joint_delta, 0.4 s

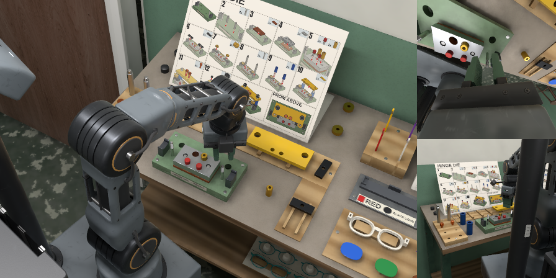R joints -1 -5 127 0 58 134, 373 6 103, 0 1 -100, 73 -68 0, 23. Torso joints 360. Base. Camera -248 -487 1152, 47 41 -78, 67 -74 1

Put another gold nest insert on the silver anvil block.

R637574435494492288507 B500500500
